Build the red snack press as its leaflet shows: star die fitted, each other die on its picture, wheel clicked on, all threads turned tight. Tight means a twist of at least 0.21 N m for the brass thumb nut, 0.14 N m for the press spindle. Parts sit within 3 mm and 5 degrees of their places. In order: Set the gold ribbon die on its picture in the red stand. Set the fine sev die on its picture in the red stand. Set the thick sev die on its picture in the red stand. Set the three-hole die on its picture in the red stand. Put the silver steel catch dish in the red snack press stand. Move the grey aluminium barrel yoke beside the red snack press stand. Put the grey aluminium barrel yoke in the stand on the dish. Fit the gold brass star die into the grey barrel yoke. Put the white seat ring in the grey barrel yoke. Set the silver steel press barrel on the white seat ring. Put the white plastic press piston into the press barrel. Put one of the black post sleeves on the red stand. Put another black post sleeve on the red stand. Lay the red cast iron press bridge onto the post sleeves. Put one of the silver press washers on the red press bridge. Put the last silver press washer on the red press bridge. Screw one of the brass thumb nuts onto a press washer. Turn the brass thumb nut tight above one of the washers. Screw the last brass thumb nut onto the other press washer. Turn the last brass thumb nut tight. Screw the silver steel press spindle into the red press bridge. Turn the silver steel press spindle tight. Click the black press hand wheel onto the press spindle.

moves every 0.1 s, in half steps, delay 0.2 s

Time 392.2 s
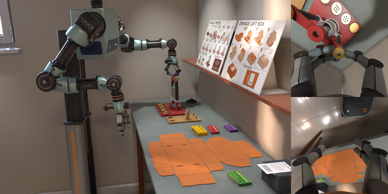C514 R468629596514599498513500599074t500454645i512545647m488545647e381567601 L545602788499600500445500584020t500519629i512482630m488482630e466542790

L500496497502610499500
L499496496502614499500
L499498496500612500500
L499496496500614500500
L499496496500612500500
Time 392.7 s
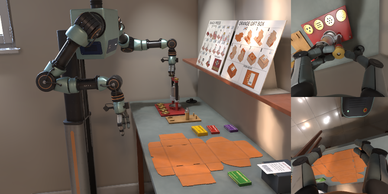C514 R468629596514599498513500599074t500454645i512545647m488545647e381567601 L546602788500600500547500588020t500519629i512482630m488482631e466542790

L499496496500610500500
L498496497500590500500
L498496497502548499500
hold
L498496497500502500500
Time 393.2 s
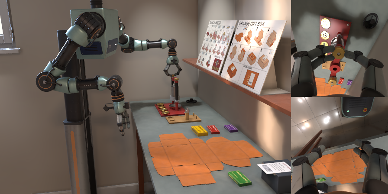C514 R468629596514599498513500599074t500454645i512545647m488545647e381567601 L546602787500600500599500516020t500519629i512482631m488482631e466543790

hold
hold
L498496497500502500500
L498496497500504500500t500494498i500506498m500505498
Lt500498499i500502499m500502499
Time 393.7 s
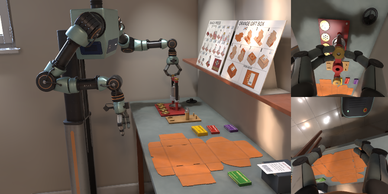C514 R468629596514599498513500599074t500454645i512545647m488545647e381567601 L546602787500600500599500513020t500519629i512482631m488482631e467543790

L498496497500490500500t500501500i500499500m500499500
L499496498500450500500t500502500i500498500m500498500
L499496498500410500500t500502500i500497500m500497500
L497496500502390499500
L497496500502386499500
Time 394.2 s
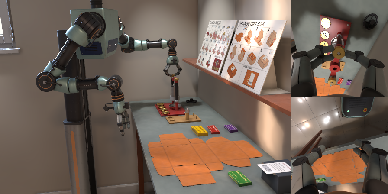C514 R468629596514599498513500599074t500454645i512545647m488545647e381567601 L546602787500600499589500545025t500522629i512479631m488479631e467543790

L496498498500388500500
L496498498498390501500
L494498499500390500500
L496496498500388500500
L496496498500390500500
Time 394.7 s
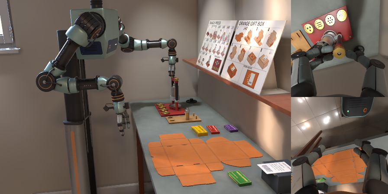C514 R468629596514599498513500599074t500454645i512545647m488545647e381567601 L546602788500600500503500600027t500523629i512478631m488478631e466542790

L496496498500386500500
L496498498500388500500
L498498497500388500500
L498498497500390500500
L498496497500390500500
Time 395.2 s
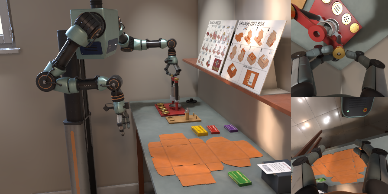C514 R468629596514599498513500599074t500454645i512545647m488545647e381567601 L545602787500600500415500552027t500522629i512478631m488478631e466542790

L498496497500388500500
L498498497500388500500
L499498496500388500500
L499498496500386500500
L499498496500388500500
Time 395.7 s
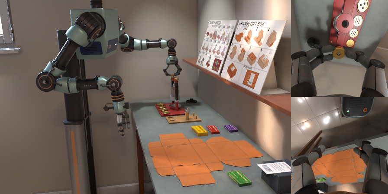C514 R468629596514599498513500599074t500454645i512545647m488545647e381567601 L545602787500600500413500452027t500522629i512478631m488478631e466542790

L499498498500388500500
L499496498500392500500
L499496498502390499500
L500498497502390499500
L499498498500388500500
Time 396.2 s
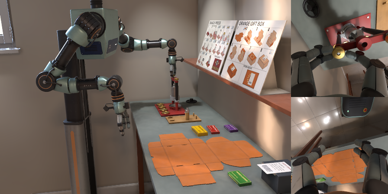C514 R468629596514599498513500599074t500454645i512545647m488545647e381567601 L546602787500600500498500400027t500522629i512478631m488478631e466542790

L499498498500390500500
L499498498500388500500
L499500498500390500500t500497500i500502500m500502500
L499498498500420500500t500495500i500505500m500505500
L499498498500466500500i500505500m500505500
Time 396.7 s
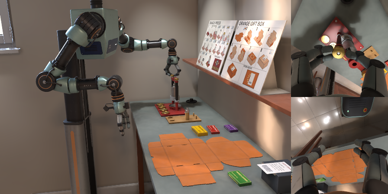C514 R468629596514599498513500599074t500454645i512545647m488545647e381567601 L546602787500600500587500450026t500522629i512478631m488478631e466543790

L498498497500522500500t500499499i500501499m500501499
L498498497500576500500t500496497i500503497m500503497
L498498497500604500500t500492495i500506496m500505496
L498498497500610500500i500507497m500506497
L496496498500612500500t500492496i500507497
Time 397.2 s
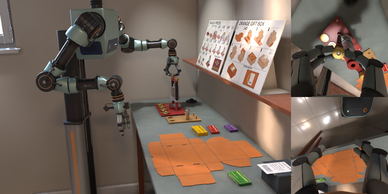C514 R468629596514599498513500599074t500454645i512545647m488545647e381567601 L546603787500600500566500425021t500519629i512480630m488481630e467543789

L496496498500614500500t500492496i500508497m500507497
L496496498500614500500
L496496498499612498500
L497496500499612498500
L499496498500614500500
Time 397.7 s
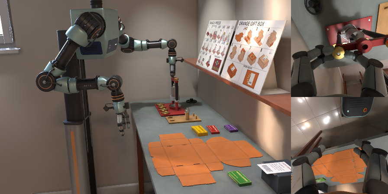C514 R468629596514599498513500599074t500454645i512545647m488545647e381567601 L545603787500600500467499406020t500519628i512481630m488481630e466542790

L499496498502612499500
L499496498502610499500
L499496498500610500500
L499496498500612500500
L499496498500612500500
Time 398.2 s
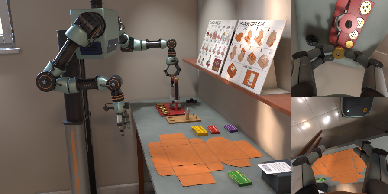C514 R468629596514599498513500599074t500454645i512545647m488545647e381567601 L545603787500600500404500473020t500519629i512481630m488481630e466542790

L499496498500614500500
L500496497500612500500
L500496497502614499500
L500496497502614499500
L499496496500614500500
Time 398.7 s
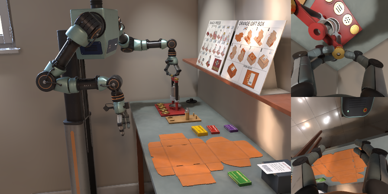C514 R468629596514599498513500599074t500454645i512545647m488545647e381567601 L545603788500600500437500578020t500519629i512481630m488482630e466542790

L499496496500612500500
L499496496500612500500
L499496496500614500500
L499496496500614500500
L499496496500612500500
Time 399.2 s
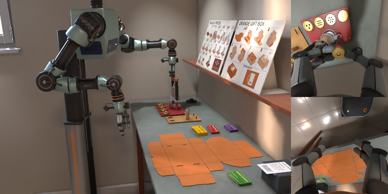C514 R468629596514599498513500599074t500454645i512545647m488545647e381567601 L546603788500600500537500593020t500519629i512481630m488482630e466543790

L498496494500610500500
L498496494500614500500
L497496495500590500500
L498496497500548500500
hold
